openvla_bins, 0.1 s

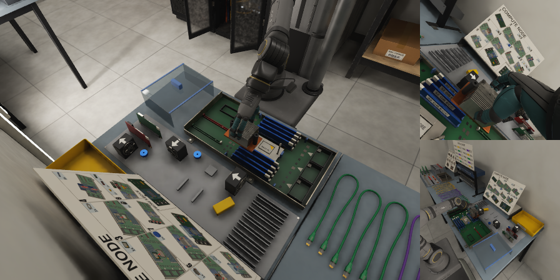R 99 -30 689, -4 66 75, -62 57 -54, 52, tips 13 7 105, 17 72 105, 3 73 105. Base. Camera 684, -5 -58 -81

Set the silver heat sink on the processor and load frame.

144 126 130 128 128 129 119 128 128 128 128 128 128 128 128 128 128 128 128
